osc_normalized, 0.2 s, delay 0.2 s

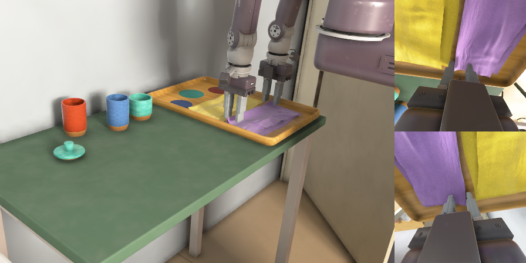R 403 -201 32, 0 1 -100, 100 -1 0, 30. L 406 10 34, 1 0 -100, -100 2 -1, 30. Base. Camera -194 955 480, 56 -72 -41, -77 -63 6

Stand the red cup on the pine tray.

[-0.005, 0.002, 0.102, 0.000, 0.000, 0.000, 0.36, -0.002, 0.004, 0.102, 0.000, 0.000, 0.000, 0.36, 0.000, 0.000, 0.000]
